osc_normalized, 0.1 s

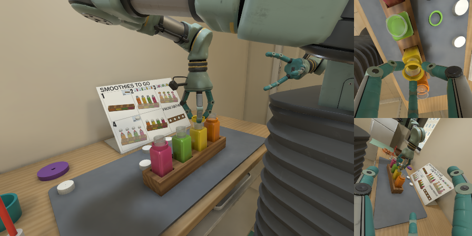R 424 -222 288, 15 99 -8, 99 -15 1, 142, tips 0 -82 147, 71 41 147, -71 41 147. L 429 149 168, 0 0 -100, 84 54 0, 40, tips 0 28 146, 24 -14 146, -25 -14 146. Base. Camera -33 446 346, 86 -40 -31, -44 -90 -5

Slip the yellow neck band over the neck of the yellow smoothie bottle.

[0.000, 0.000, 0.000, 0.000, 0.000, 0.000, -1.00, 0.000, 0.000, 0.000, 0.000, 0.000, 0.000, 0.000, 0.000, 0.000, 0.001, -0.003, -0.015, 0.000, 0.000, 0.000, 0.65, 0.000, 0.000, 0.000, 0.000, 0.000, 0.000, 0.000, 0.000, 0.000, 0.000, 0.000, 0.000]
